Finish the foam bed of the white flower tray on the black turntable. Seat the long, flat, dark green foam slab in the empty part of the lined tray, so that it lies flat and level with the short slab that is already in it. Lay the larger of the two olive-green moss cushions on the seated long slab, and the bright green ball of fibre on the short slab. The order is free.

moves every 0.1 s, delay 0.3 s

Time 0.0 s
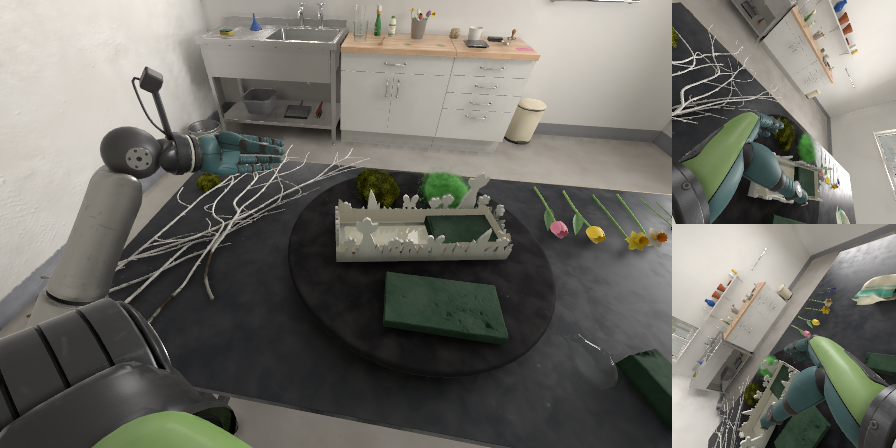C544 R595557300442524578581526552096t515488623i521606624m504606625r487607622l472604602e623593185 L471575370599513508513457410096t515512623i521394624m504394625r487393622l472396602e394617291

hold
Lt500501499i500498499
Lt500508497i500491496m500495498r500498499
Lt499515492i500484491m500490494r500492495l499495497
Lt501520487i500479485m500482487r500485490l499489492
Lt501517487i500484488m500482486r500483488l498483485
Lt500510491i500490490l499487488
Lm500493495r500492494
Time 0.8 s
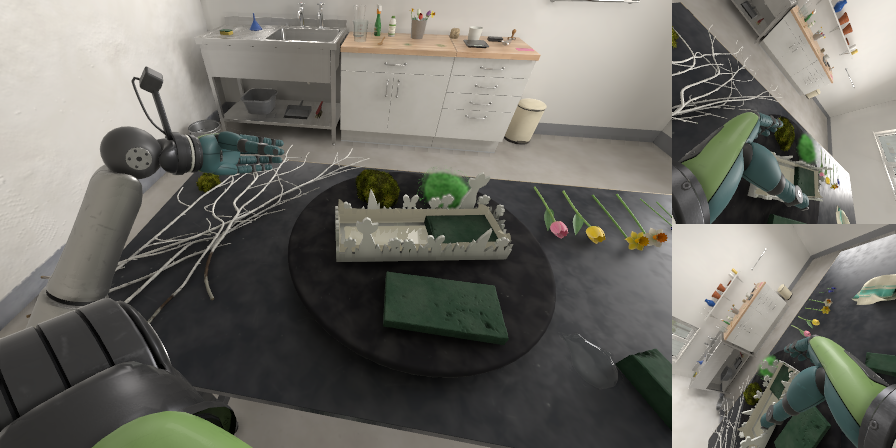C544 R595557300442524578581526552096t515488623i521606624m504606625r487607622l472604602e623593185 L471575370599513508513457410096t515523618i521385620m504387621r487388618l471393600e394617291

Lt499501498i500498497r500494495l499496495
Lt500500499l499497496
hold
L501499502501500500500
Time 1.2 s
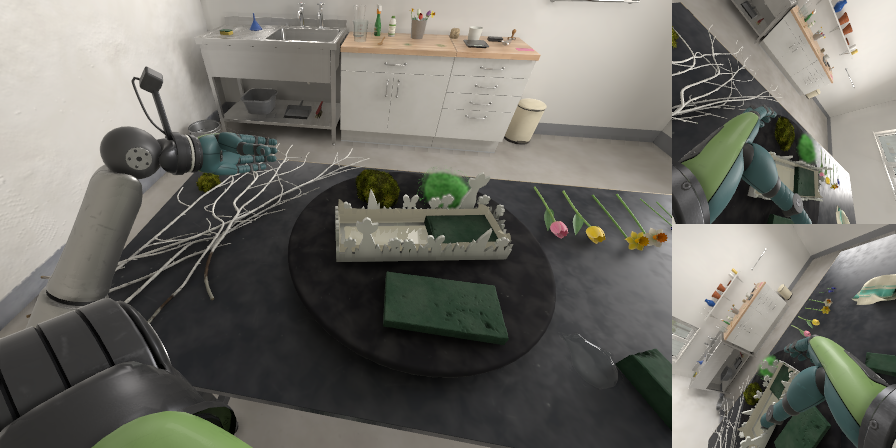C544 R595557300442524578581526552096t515488623i521606624m504606625r487607622l472604602e623593185 L471575370599513508513457410096t515536607i521371608m504371609r487373608l470378587e394617291

L504498505504500500500
L506497508506499500500
L508495510508499500500
L510493512511498500500
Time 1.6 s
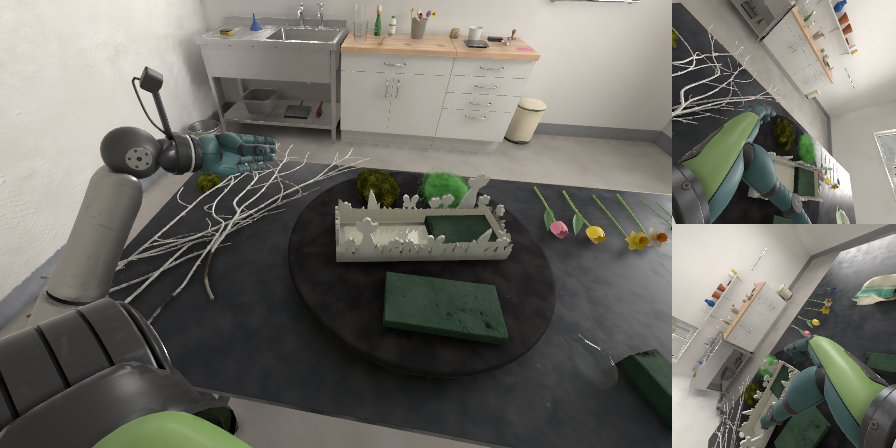C544 R595557300442524578581526552096t515488623i521606624m504606625r487607622l472604602e623593185 L471575371599513508513458410096t515536606i521371607m504370608r487369604l470377586e394617291

L514492514513498501500
L516490515516498501500
L519487515519498501500
L522485514521498502500
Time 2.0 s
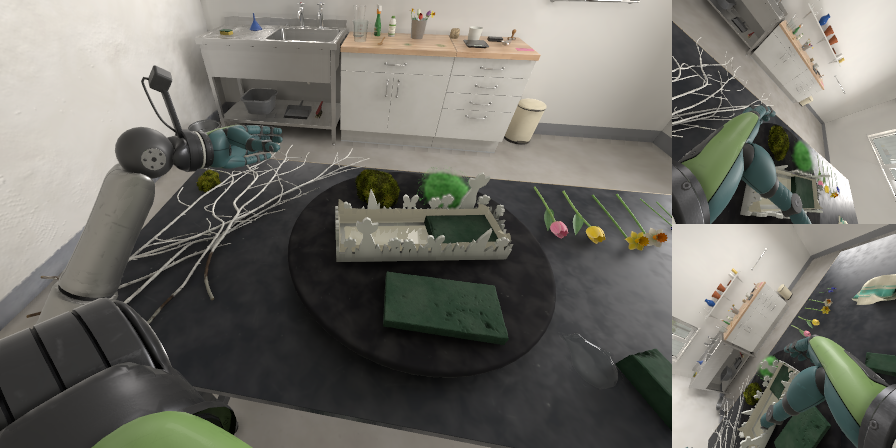C544 R595557300442524578581526552096t515488623i521606624m504606625r487607622l472604602e623593185 L475572375599512511514470406096t515536606i521371607m504370608r487369604l470377586e396617293

L525482512524498503500
L528479510527498503500
L531477505529499503500
L535476499532499504500e516500519
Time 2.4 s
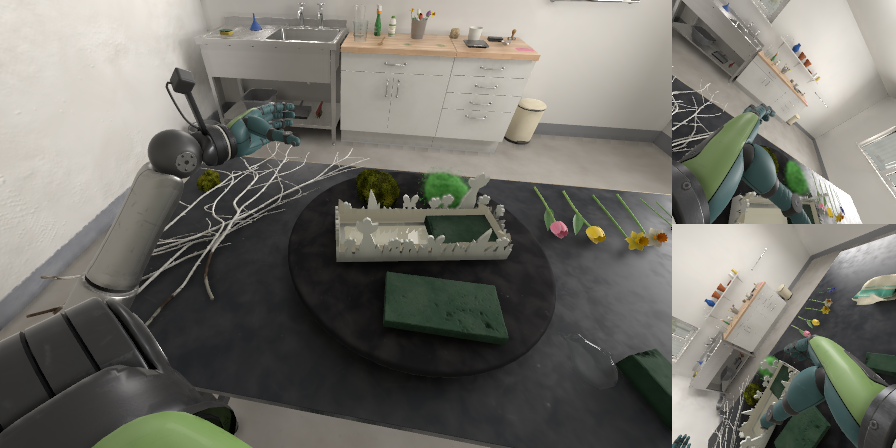C544 R595557300442524578581526552096t515488623i521606624m504606625r487607622l472604602e623593185 L483567382598511517517497402096t515536606i521371607m504370608r487369604l470377586e400618299

L539474492535499505500e515497520
L544473484538500506500e517496521
L547475476541502506500e519496522
L548478466544503506500e518494521
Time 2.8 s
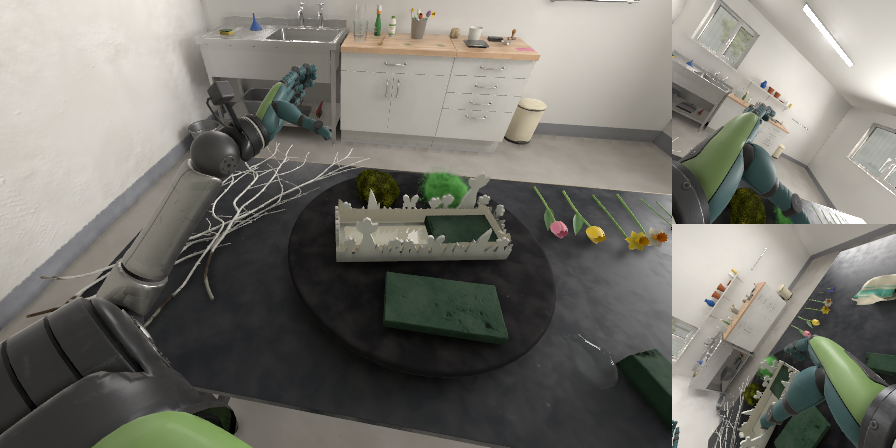C544 R595557300442524578581526552096t515488623i521606624m504606625r487607622l472604602e623593185 L497557384597508522517540410096t515536606i521371607m504369608r487369604l470377586e406618307

L550482455547504506500
L551489445548506506500
L550496437550508505500e519488523
L546501430552510503500e522486524
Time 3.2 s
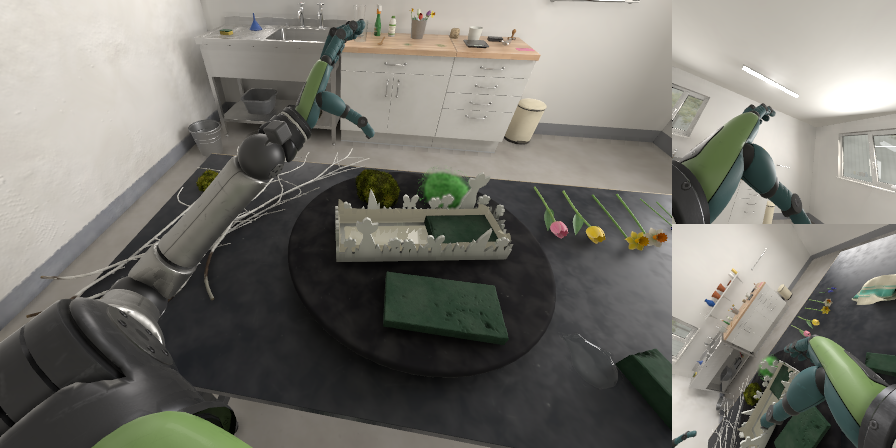C544 R595557300442524578581526552096t515488623i521606624m504606625r487607622l472604602e623593185 L517546374597503524510586450096t515536606i521371607m504369608r487369604l470377586e414616316

L540504429549513501500e524484525
L532505432546514499500
L525510436545515498500
L519517440544516498500
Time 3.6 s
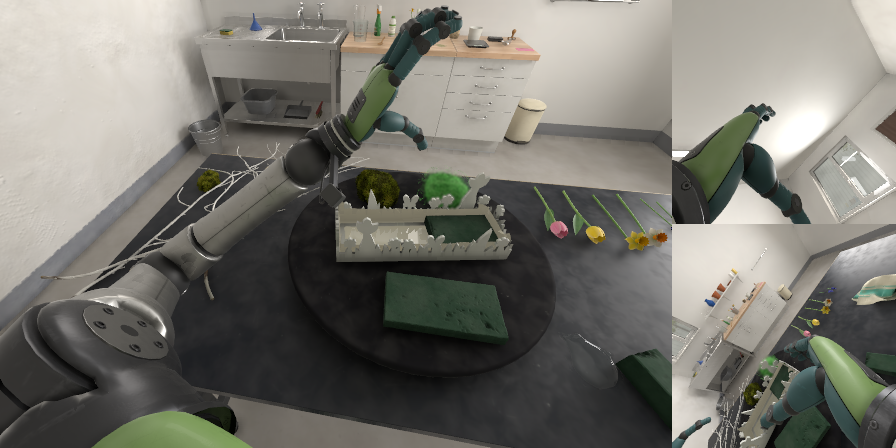C544 R595557300442524578581526552096t515488623i521606624m504606625r487607622l472604602e623593185 L538543347599495512502597522096t515536606i521371607m504369608r487369604l470377586e423611326

L514523445543517499500e524472523
L509528453542518499500e523469522
L505532462541519499500e522467520
L501535470540519500500e521466517
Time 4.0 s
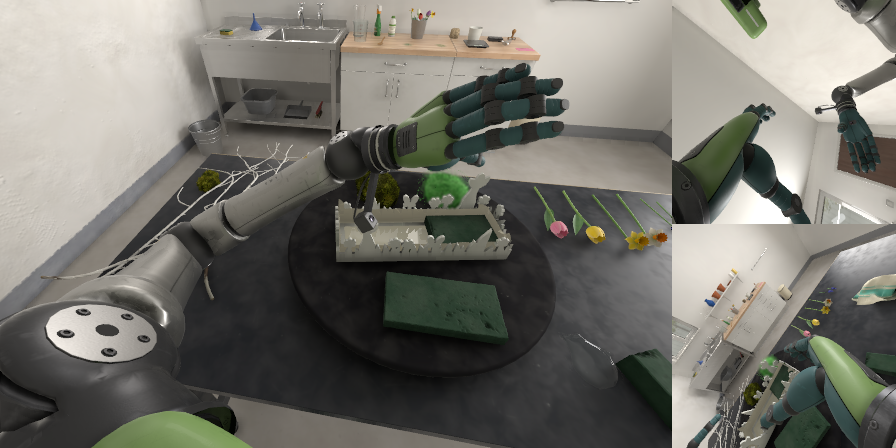C544 R595557300442524578581526552096t515488623i521606624m504606625r487607622l472604602e623593185 L550548317599493486515561578096t515536606i521371607m504369608r487369604l470377586e434603336

L497536480538518502500e519466515
L494535490536518503500e517466512
L492534500535518504500e516465510
L489533507534517506500e514464509
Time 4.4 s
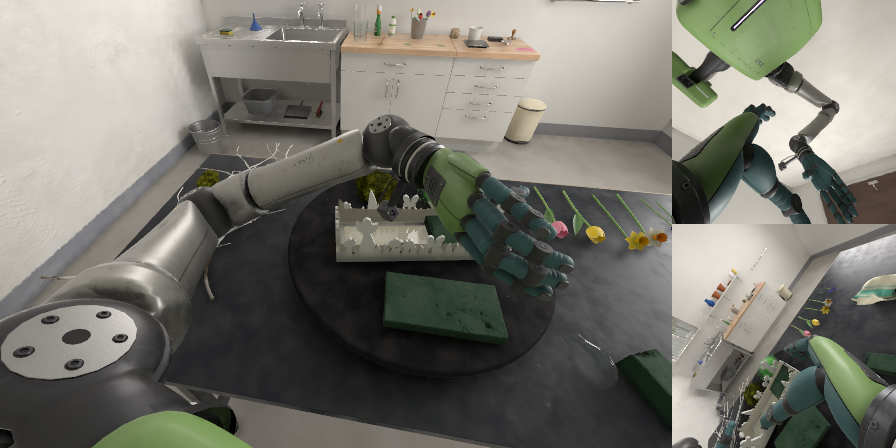C544 R595557300442524578581526552096t515488623i521606624m504606625r487607622l472604602e623593185 L552562299591508460540505592096t515536606i521371607m504369608r487369604l470377586e443589345

L487529514531515507500e511466506
L486525521530515508500e510466505
L485520525528514509500e509467503
L484514527526512510500e507469502
